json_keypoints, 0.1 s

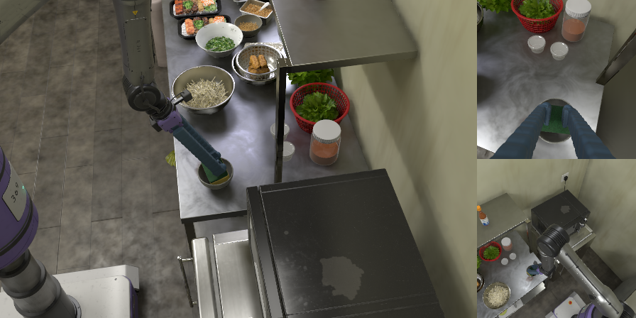R 679 143 102, 40 8 -91, 22 -98 1, 26. Camera 653 -907 1402, 6 63 -78, 99 -14 -4
{"arm": {"points": [631.1, 132.7, 211.5, 674.4, 165.5, 102.0, 684.5, 120.2, 102.3]}}

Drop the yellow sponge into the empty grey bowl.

{"arm": {"points": [631.4, 132.7, 184.5, 675.3, 165.6, 75.3, 685.4, 120.3, 75.5]}}
